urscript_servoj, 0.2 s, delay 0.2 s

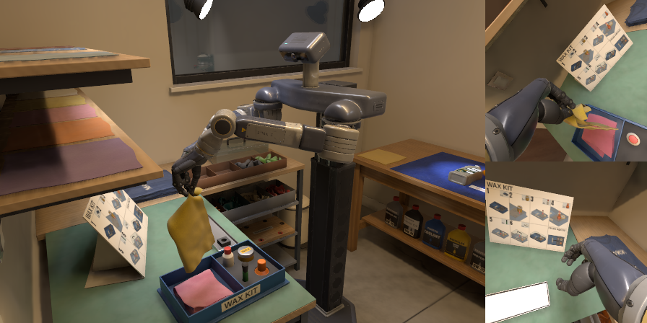R joints 101 79 -95 129 50 -55 79, 419 -314 1024, 27 35 -90, 83 -55 3, 36, tips 15 21 124, 23 72 125, 6 72 125, -10 40 66, -21 39 60. L joints 37 103 -83 70 101 -63 -2, 619 134 1149, 1 -1 -100, -80 60 -1, 0, tips 14 -40 125, 27 -48 125, 6 -52 126, -10 -43 56, -22 -42 51. Torso joints 616. Base. Camera 955 988 1576, -49 -80 -35, -85 53 -3
servoj([1.7548, 1.3853, -1.6650, 2.2535, 0.8730, -0.9604, 1.3844]) # right
rq_move(160) # right
set_thumb([0.015, 0.021, 0.124]) # right
set_index([0.023, 0.072, 0.125]) # right
set_middle([0.006, 0.072, 0.125]) # right
set_ring([-0.010, 0.040, 0.066]) # right
set_little([-0.021, 0.039, 0.060]) # right
servoj([0.6482, 1.8005, -1.4477, 1.2280, 1.7714, -1.0997, -0.0351]) # left
rq_move(255) # left
set_thumb([0.014, -0.040, 0.125]) # left
set_index([0.027, -0.048, 0.125]) # left
set_middle([0.006, -0.052, 0.126]) # left
set_ring([-0.010, -0.043, 0.056]) # left
set_little([-0.022, -0.042, 0.051]) # left
set_torso([0.616])
set_base([0.000, 0.000, 0.0000])

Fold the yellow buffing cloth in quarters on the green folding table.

servoj([1.7764, 1.2848, -1.6947, 2.3066, 0.7596, -0.9654, 1.4957]) # right
rq_move(159) # right
set_index([0.023, 0.073, 0.125]) # right
set_ring([-0.010, 0.041, 0.066]) # right
set_little([-0.021, 0.038, 0.059]) # right
servoj([0.5538, 1.8546, -1.3641, 1.1944, 1.7338, -1.2088, 0.0582]) # left
set_thumb([0.018, -0.072, 0.110]) # left
set_index([0.020, -0.036, 0.119]) # left
set_middle([0.005, -0.037, 0.118]) # left
set_base([0.000, 0.000, 0.0002])
